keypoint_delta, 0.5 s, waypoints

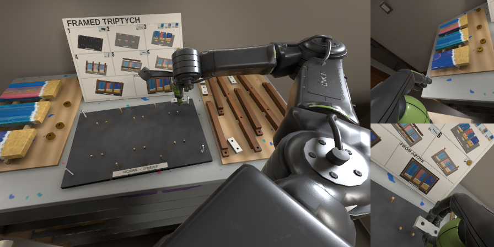R -20 416 462, 1 100 0, -10 0 99, 17, tips 15 32 124, 24 64 125, 6 64 125, -10 43 56, -22 42 51. L -480 277 55, -1 100 1, 66 1 -75, 96, tips 15 12 123, 21 -106 124, 4 -106 125, -13 -107 122, -28 -104 102. Base. Head -41 50. Camera 492, 0 77 64, 100 0 0

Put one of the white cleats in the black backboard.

R479532487499500513498501484t501515496i499493498m500494498r500500500l500500500 L500500500 B500500500 E500500
